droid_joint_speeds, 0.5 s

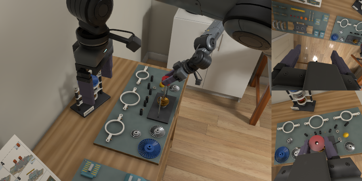R joints 56 53 -96 122 -23 -67 116, 457 -181 232, 67 -1 -74, -1 -100 0, 44. L joints 143 30 -145 75 -84 48 115, 541 374 625, 0 0 -100, 0 -100 0, 94. Torso joints 774. Base. Camera 311 790 1042, 22 -70 -68, -95 -33 3

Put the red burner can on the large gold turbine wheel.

[0.04, -0.03, -0.17, -0.07, 0.26, 0.03, -0.14, 0.63, 0.00, 0.00, 0.00, 0.00, 0.00, 0.00, 0.00, 0.00, 0.000, 0.000, 0.000, 0.000]
